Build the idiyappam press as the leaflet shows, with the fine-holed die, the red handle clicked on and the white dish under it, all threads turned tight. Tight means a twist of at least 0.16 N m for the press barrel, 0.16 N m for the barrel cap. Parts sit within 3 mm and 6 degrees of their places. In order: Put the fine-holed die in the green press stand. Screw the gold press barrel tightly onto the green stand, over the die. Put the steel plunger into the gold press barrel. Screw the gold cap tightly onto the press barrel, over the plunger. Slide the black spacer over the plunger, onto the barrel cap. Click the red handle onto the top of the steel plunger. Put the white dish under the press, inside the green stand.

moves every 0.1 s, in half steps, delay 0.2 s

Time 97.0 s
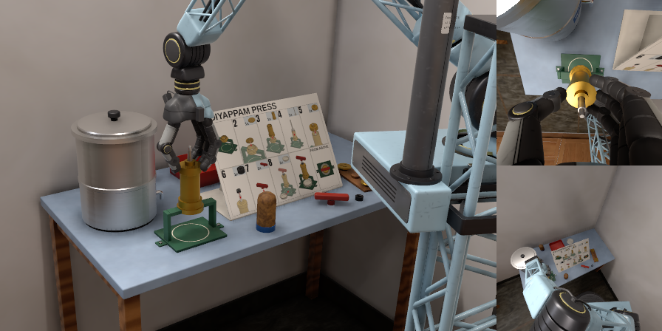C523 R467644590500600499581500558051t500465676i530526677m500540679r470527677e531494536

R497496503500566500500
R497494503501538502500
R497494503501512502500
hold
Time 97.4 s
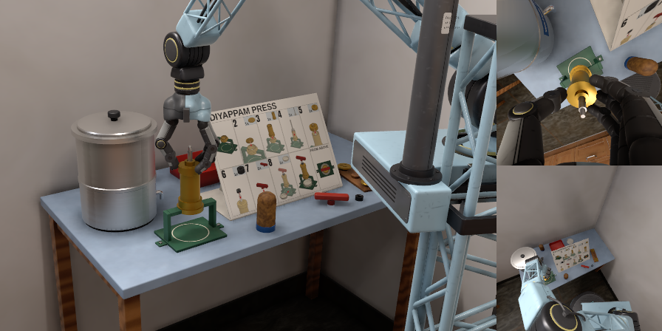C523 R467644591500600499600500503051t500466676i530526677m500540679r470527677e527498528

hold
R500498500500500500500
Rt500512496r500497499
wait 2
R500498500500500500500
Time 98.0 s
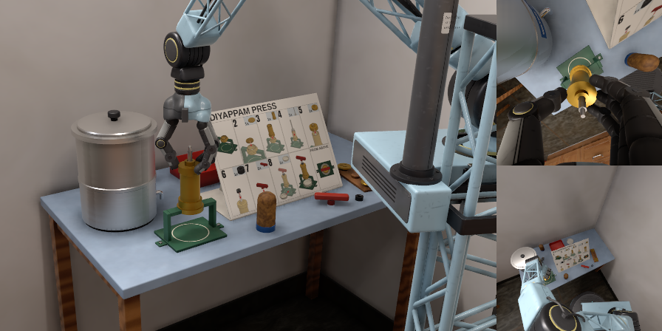C523 R467644591501600499600499500051t500466676i530526677m500540679r470527677e527498527

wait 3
R498496501501496502500t500509498m500485497r500499500
R497494503501494502500t500503500i500499500m500496500
R497494503501490502500t500499500i500501500m500501500r500501500
R499496503501484502500
R501498502500466500500t500499500i500501500
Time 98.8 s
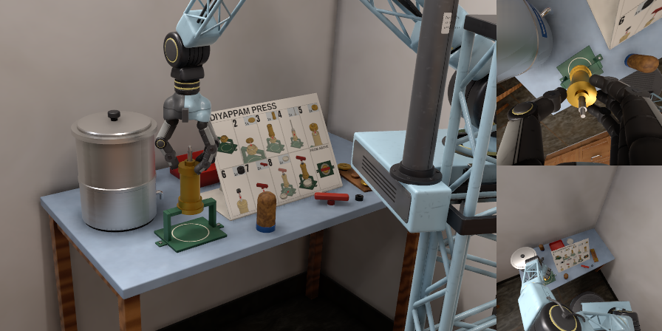C523 R467644591500600499600500502052t500466676i530526677m500541679r470527677e527498527

R500500500500448500500t500498500i500501500m500499500r500500499
R500500500500432500500t500496500i500504500m500502500r500503500
R503500501500424500500t500492499i500510500m500506499r500510500
R502500499500420500500t500491500i500514501m500508499r500515501
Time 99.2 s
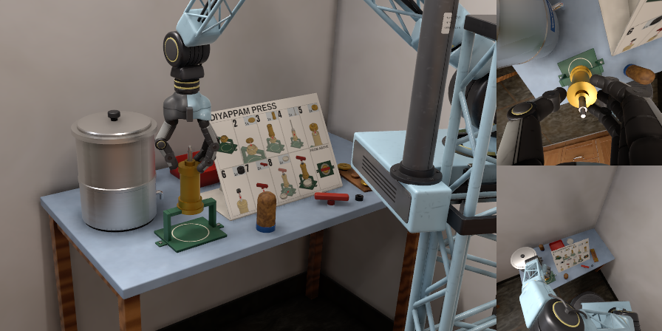C523 R467643591500600500597500525055t500464676i530527677m500543679r470530677e528496530

R504500498500420500500m500505500r500514501
R504502498500420500500i500507501m500501500r500506501
R504502498500420500500m500498500r500500501
R502500499500422500500m500497500r500498500
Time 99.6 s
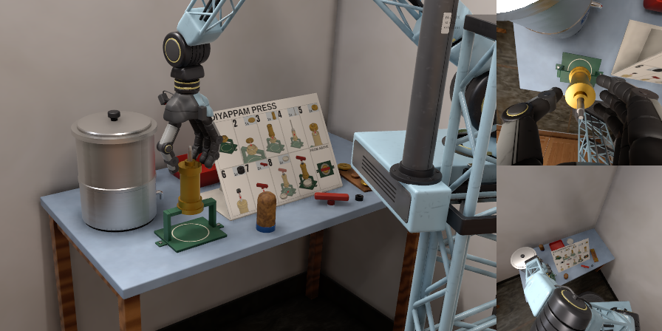C523 R467643591500600500573500569069t500457676i530538678m500549678r470541677e532493538

R504500498500422500500m500497500
R504500498500422500500m500497500e513492531
R502500499498422501500m500496500
R502500499497420499500
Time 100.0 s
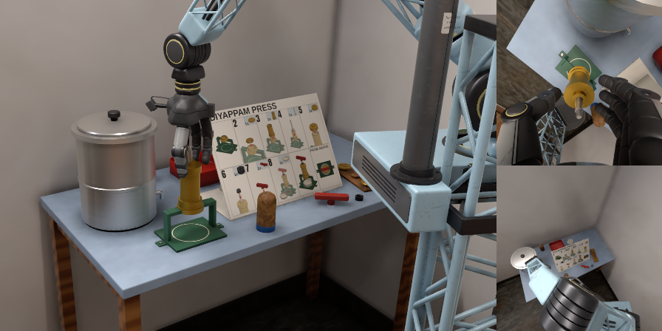C523 R468644590500600501514499599069t500455676i530542678m500547678r470543678e535491546

R503500501500420500500
R503500501500422500500
R502498499500422500500
R503500501500422500500
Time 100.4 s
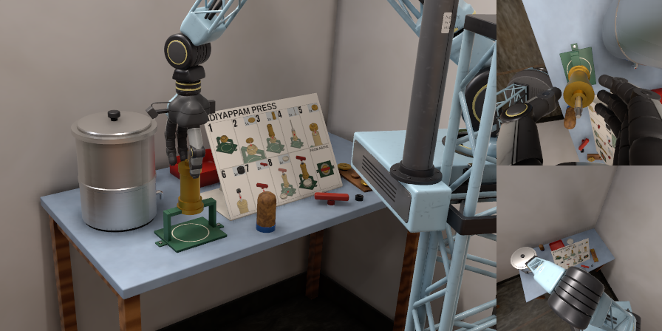C523 R468644590500600500456500590066t500455676i530542678m500544678r470543678e538489553

R503500501500422500500
R502500499499422498500
R501500502499422498500
R501500502498422501500e511502532
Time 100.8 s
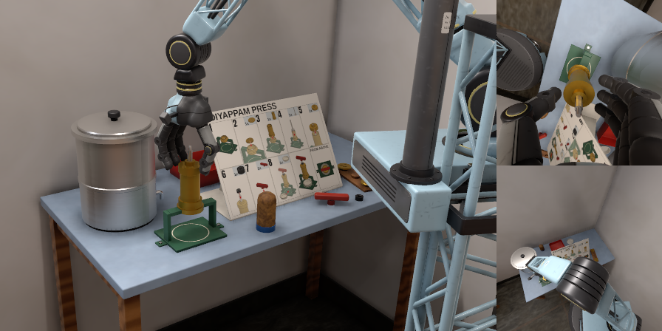C523 R468644590500600501414500550066t500455676i530542678m500544678r470543678e541489561

R501500502498422501500
R500500500500422500500
R500500500500422500500
R500500500500422500500
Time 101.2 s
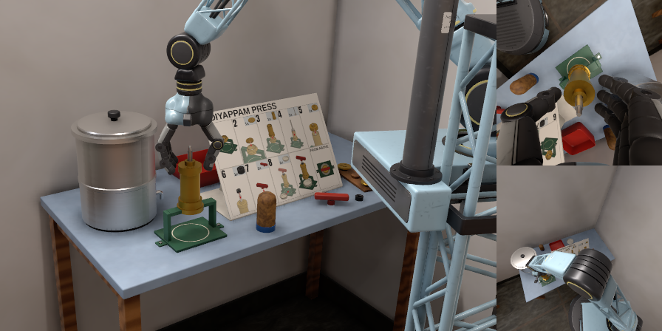C523 R468644591500600500400500494066t500455676i530542678m500544678r470543678e544489568

R503500501500422500500
R501500502499420498500
R501500502499420498500
R498500501500422500500
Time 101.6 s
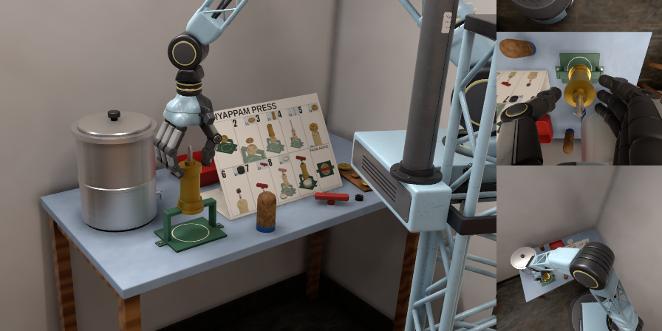C523 R468644591500600500421500439066t500455676i530543678m500544678r470543678e546490576

R500500500498422501500
R500500500498422501500
R501500502500422500500
R500500500500422500500
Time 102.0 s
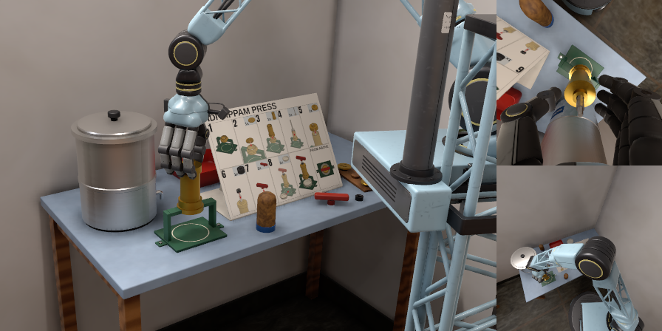C523 R468644591500600500468500405066t500455676i530543678m500544678r470543678e549492584

R499500498500422500500
R500500500500422500500
R500500500500422500500
R499500498497422499500
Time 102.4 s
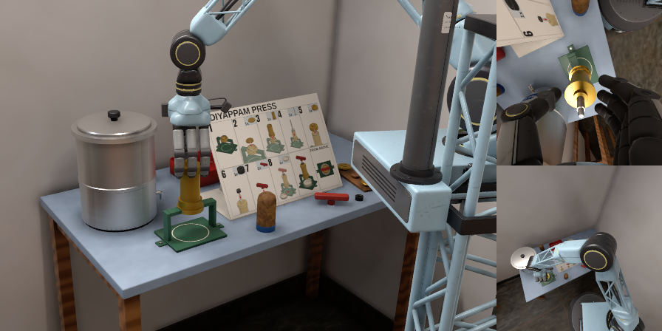C523 R468644591500600500519500402066t500455676i530543678m500544678r470543678e552495592

R499500498497422499500
R500500500500420500500
R500500500500422500500e512518528
R500500500500428500500
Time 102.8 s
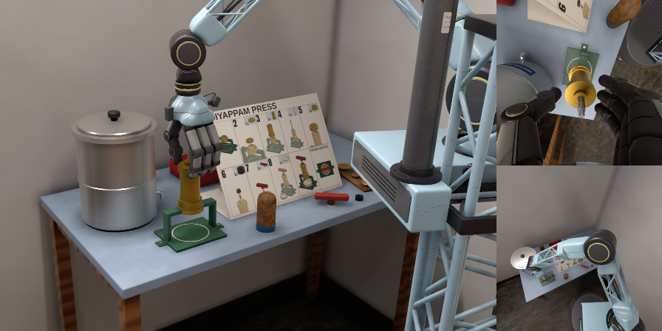C523 R468644591500600500571500429066t500455676i530543678m500544678r470543678e555499601

R499500498498436501500
R502500499498462501500
R501500502500488500500
hold
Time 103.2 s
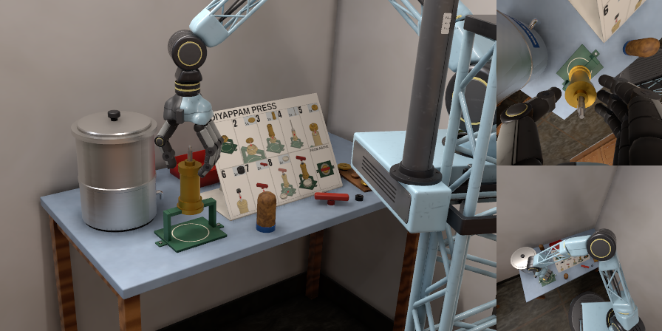C523 R467644591500600500599500483066t500455676i530543678m500544678r470543678e558503607

R499500498
Rt500502500i500498500m500498500r500498500
Rt500505500i500495500m500494500r500495500
Rt500509500i500491500m500491500r500492500
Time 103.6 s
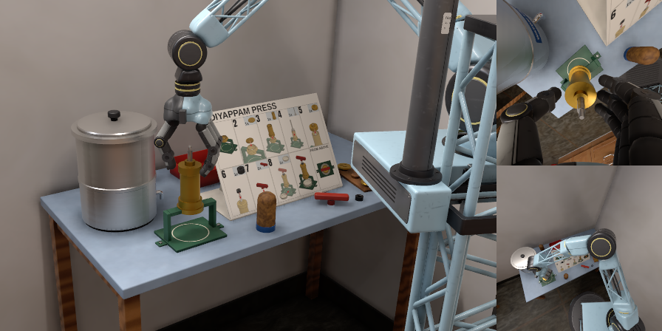C523 R467644591500600500599500489066t500455676i530543678m500544678r470543678e558504607

R500500500501502502500t500511500i500489500m500489500r500490500
R500498500501504502500t500501500i500500499m500499500r500501500
R500498500500504500500t500505498i500500499m500496498r500500499
R500500500500506500500t500512496i500498499m500492498r500497499
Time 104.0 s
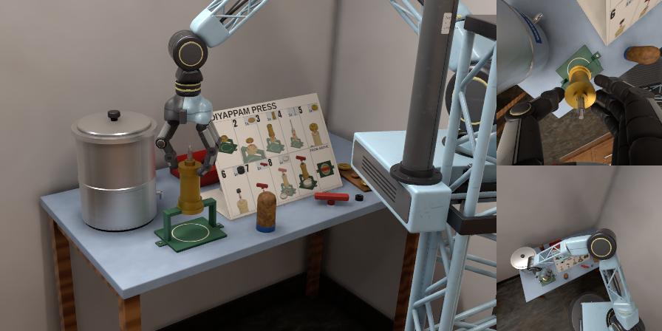C523 R467644591500600500599500487054t500462676i530533678m500540679r470534678e558504607

R500500500500516500500t500517495i500493498m500489497r500493498
R500498500500530500500t500514496i500494499m500488498r500494499
R503498501500548500500t500517496i500493499m500484497r500493499
R503498501500564500500m500483497
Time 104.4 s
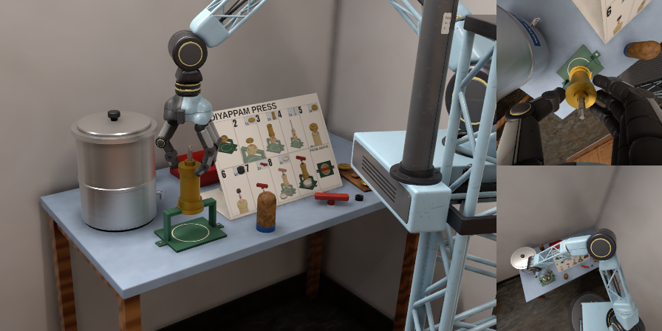C523 R467644591500600500598500481053t500464675i530532677m500540678r470533677e558503606

R503498501500574500500t500517496i500496500r500496500
R502498499500580500500i500497500m500482497r500497500
R504498498503582501500m500481497
R502498499503582501500i500497499
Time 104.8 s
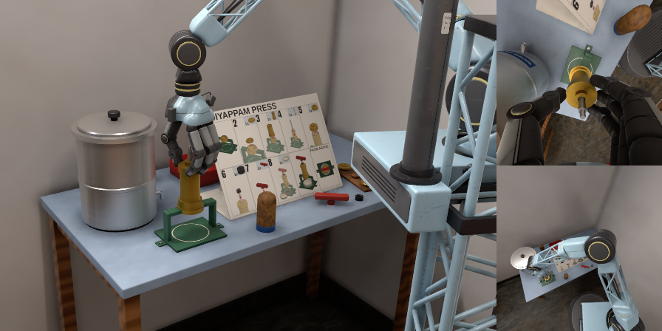C523 R467644591500600500576500436052t500465675i530527676m500541678r470527676e556500601

R502498499500582500500
R502498499500582500500
R501498497500582500500
R499498498502580499500
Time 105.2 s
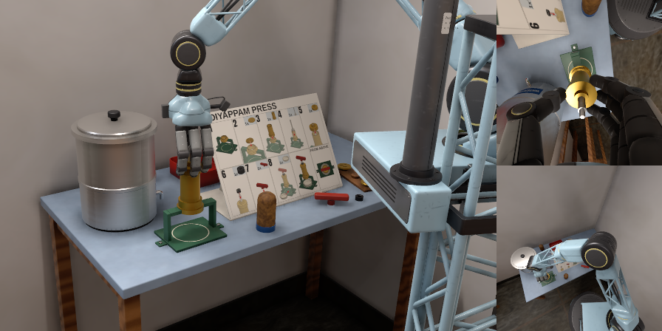C523 R468644591500600500526500403052t500465675i530526676m500540679r470526677e553496593

R499498498502580499500
R499498498503582501500
R497498499501582502500
R497498499501580502500
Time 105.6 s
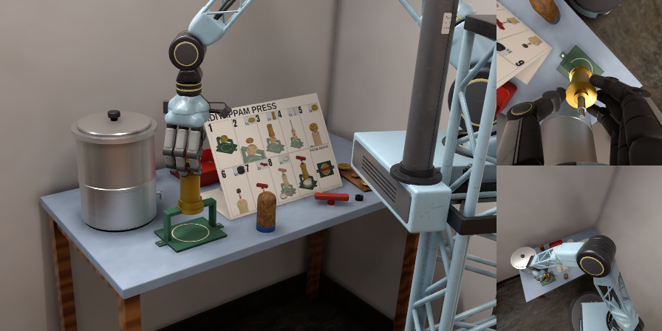C523 R468644591501600500466500406052t500465675i530526676m500540679r470526676e550493585

R497498499500580500500
R496498500500582500500e481492456
R496498500502582499500
R496496500503582501500
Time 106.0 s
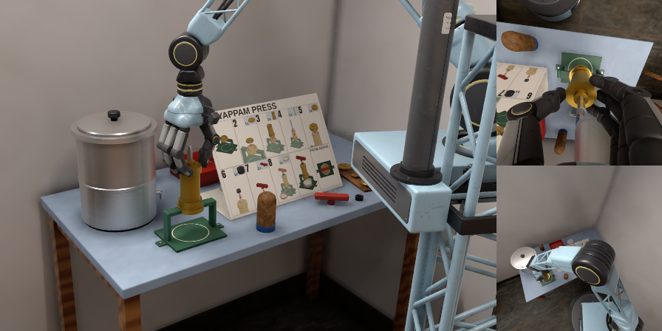C523 R469644591500600500423500436051t500465676i530526676m500540679r470526676e547491578

R496496500501582502500
R496496500501580502500
R494498502500580500500
R494498502500582500500
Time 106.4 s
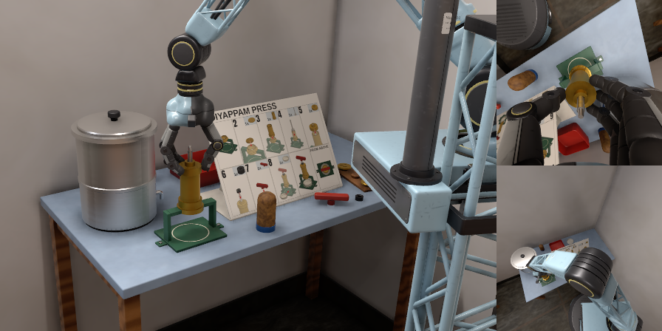C523 R469644590500600500400500492051t500464676i530526676m500539679r470526676e544489569

R494498502500582500500
R496496502503580501500t500519495m500484497
R496496502503580501500
R494498502500582500500
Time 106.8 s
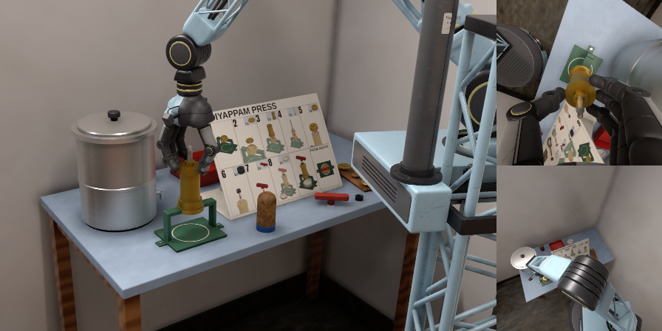C523 R469644590501600499414501550051t500464676i530525676m500539679r470525676e541489562

R495498504500582500500
R495496504500582500500
R497496503503582501500
R497496503503580501500
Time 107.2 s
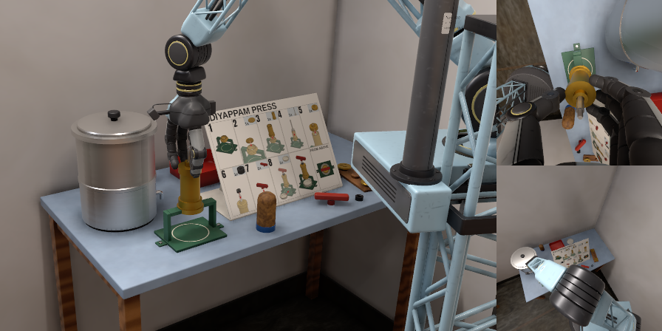C523 R468644590500600499465501594052t500464676i530525676m500539679r470525676e538490554

R497496503501580502500e482508458
R496498506500582500500
R498496505500582500500
R498496505500582500500
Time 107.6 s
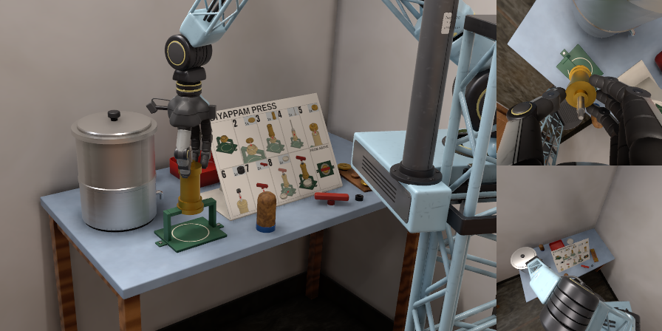C523 R468644590500600499525501597052t500464676i530525676m500539679r470525676e535491545

R498496505501580502500
R498496505503580501500
R500496504502582499500
R500496504500580500500
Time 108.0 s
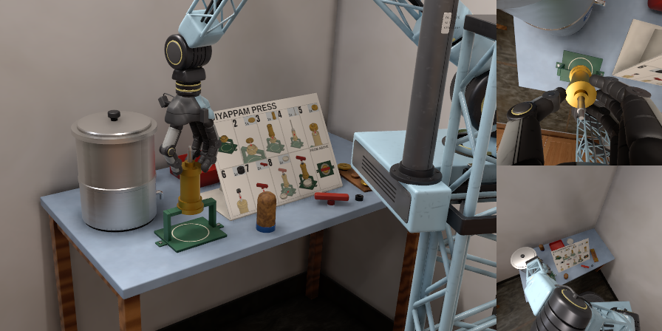C523 R468645590500600500575501566052t500465676i530526676m500540679r470526676e531493537

R500496504500574500500
R502496504500564500500t500516495m500481495r500498499
R502496504500538500500
R502496504501514502500
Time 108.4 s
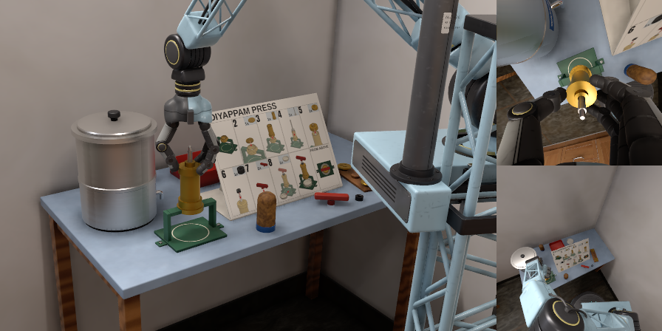C523 R467645590500600500599500514052t500465676i530526676m500540679r470526677e528497530

hold
hold
R501496502500496500500t500512496m500486497
R501496502500494500500t500504499i500499500m500495499r500499500
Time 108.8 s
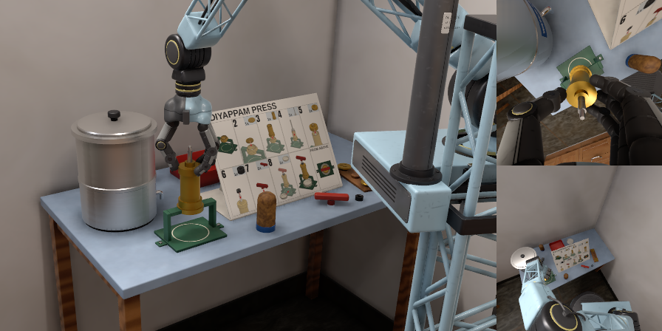C523 R467645590500600500600500502052t500466676i530526676m500540679r470526676e527498528

R501496502500490500500t500499500i500501500m500501500r500501500
R501496502500484500500
R501496502500466500500t500499500i500501500r500501500
R503498501500446500500i500501500m500501500r500501500
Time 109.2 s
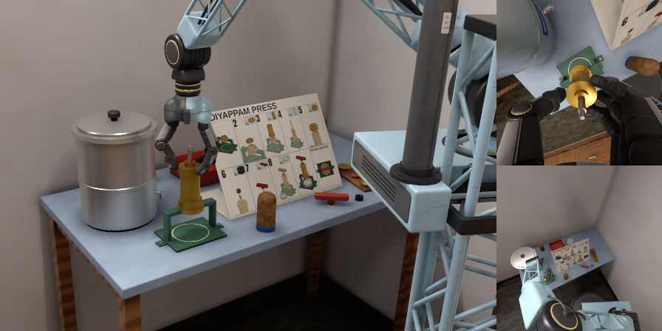C523 R467645590500600500600500507055t500464676i530527677m500542679r470527676e527498528

R502500499500432500500t500497500i500503500m500503500r500503500e512488523
R502500499500424500500t500493500i500510501m500506500r500511501
R502500499500420500500t500490500i500513501m500506499r500517501
R502500499500420500500t500493500i500511501m500503499r500513501
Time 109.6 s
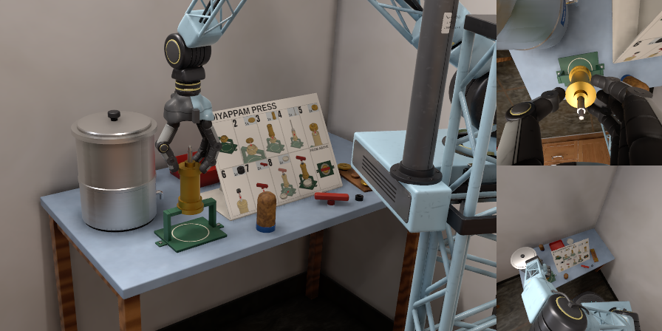C523 R467644590500600500588500547059t500462676i530529677m500544679r470529677e529495533

R502500499500422500500t500497500r500506501
R502500499500422500500i500503501m500498500
R503500501500422500500i500502500
R502500499498420501500m500497500
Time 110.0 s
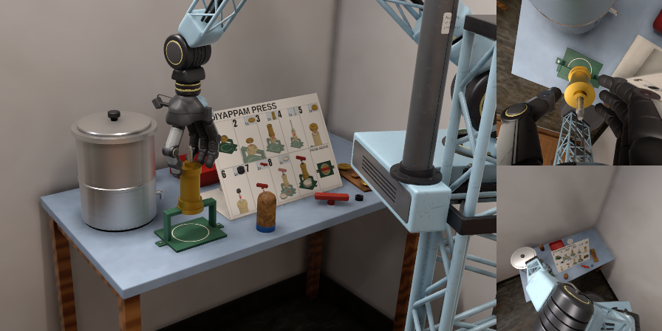C523 R467644590500600500547500588070t500455676i530541678m500548678r470543678e532493540

R502500499498420501500m500497500
R503500501500422500500m500497500
R503500501500422500500
R502500499500422500500
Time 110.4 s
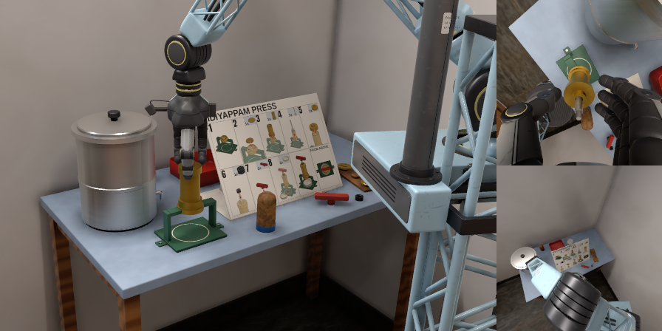C523 R468645590500600500489500599066t500455676i530543678m500545678r470543678e536491549

R501498502500422500500
R502498499499420498500
R502500499499420498500e511500532
R501502502498422501500
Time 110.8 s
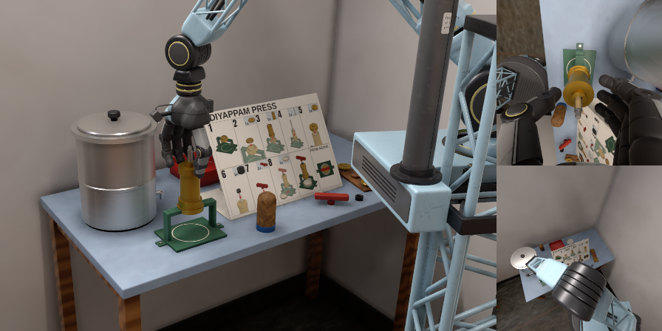C523 R468644591500600500436500576065t500455676i530543678m500544678r470543678e539490556

R501500502498422501500
R503498501500422500500
R502500499500422500500
R500500500500422500500
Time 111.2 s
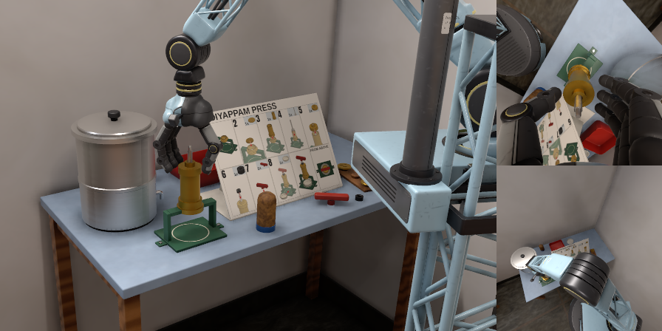C523 R468644591500600500404500527065t500455676i530543678m500544678r470543678e542489564

R502500504500420500500
R501500502499422498500
R500500500499428498500e510506528
R500500500500438500500
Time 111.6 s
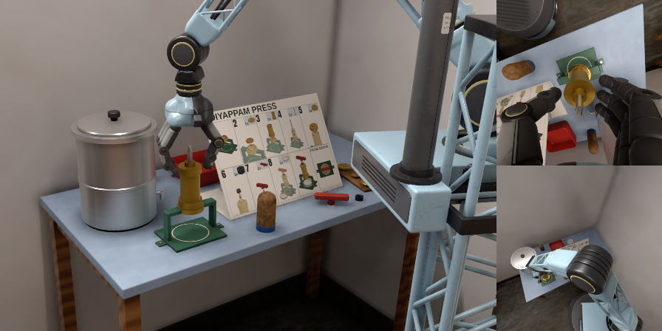C523 R468644591500600500405500468065t500455676i530543678m500544678r470543678e545490571

R500498500498462501500
R501498502498486501500
hold
hold
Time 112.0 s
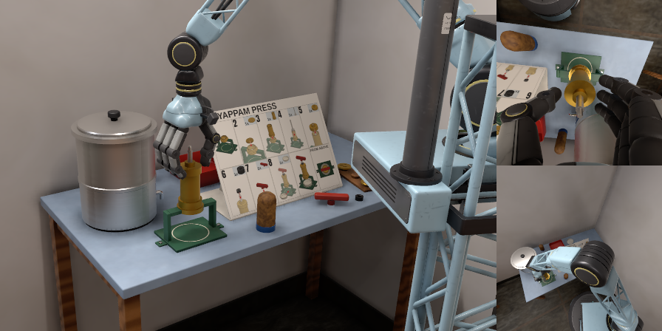C523 R468644591500600500423500436065t500455676i530543678m500544678r470543678e547491577

R502500499502502499500t500502500i500499500m500498500r500498500
Rt500505500i500495500m500495500r500495500
R499500498501504502500t500509500i500492500m500491500r500491500
Rt500511500i500489500m500489500r500489500
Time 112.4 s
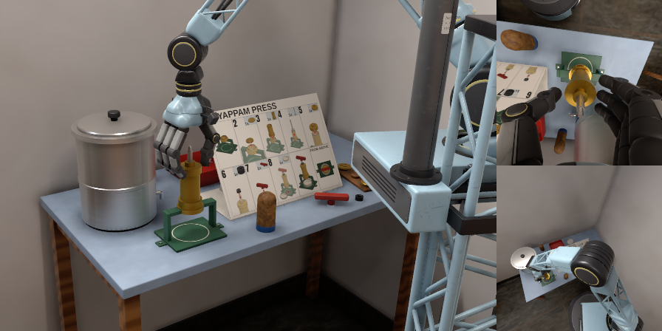C523 R468644591500600500423500436065t500455676i530543678m500543678r470543678e547491577

R500500500500504500500t500501499i500500501m500499499r500499499
R502500499500506500500t500506498i500500499m500496499r500499499
R500500500500516500500t500514496i500497499m500492498r500497499
R502498499500530500500t500518495i500493498m500490498r500493498
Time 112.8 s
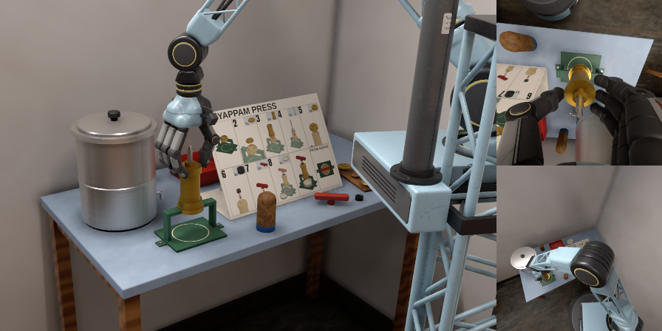C523 R468644591500600500421500438055t500461676i530535678m500539678r470535678e546491576

R499498498500548500500t500516496m500489498
R499498498500562500500t500518496i500494499m500485497r500494499
R498498496500572500500i500495500m500484497
R497498497500578500500t500518496m500483497r500496500
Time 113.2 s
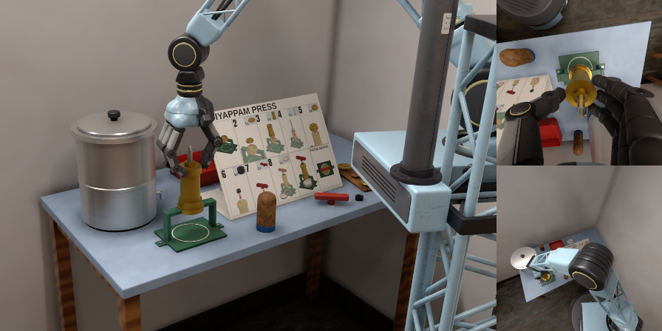C523 R468645591500600500408500462052t500464675i530530676m500539678r470529676e546490574

R497498497500580500500r500498500
R495498498502582499500
R495498498502582499500i500498499m500484497
R495498498500580500500t500519495
